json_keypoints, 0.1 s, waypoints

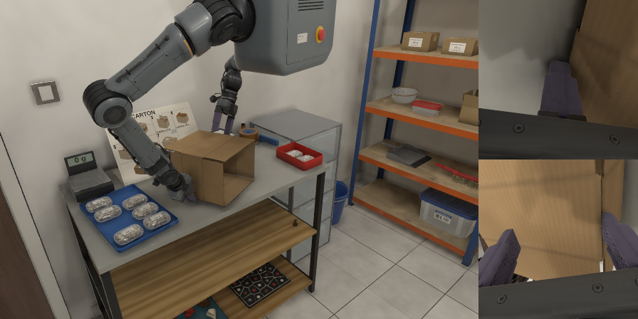R 327 -35 218, -11 50 -86, 18 -84 -51, 93. L 274 204 18, 12 -54 -83, 18 -81 55, 0. Base. Camera -598 872 714, 61 -66 -44, -75 -66 -3
{"right": {"points": [340.9, -95.1, 321.3, 316.9, 12.5, 247.3, 337.9, -82.7, 189.2]}, "left": {"points": [259.9, 268.6, 118.5, 275.7, 195.6, 23.9, 272.1, 211.9, 12.9]}, "base": [0.0, 0.0, 0.000]}

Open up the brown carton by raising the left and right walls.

{"right": {"points": [341.3, -102.9, 292.3, 313.5, 24.3, 265.9, 327.5, -42.6, 174.7]}, "left": {"points": [255.7, 285.4, 112.6, 274.3, 200.7, 29.1, 271.1, 215.5, 15.8]}, "base": [-0.3, 0.2, 0.001]}
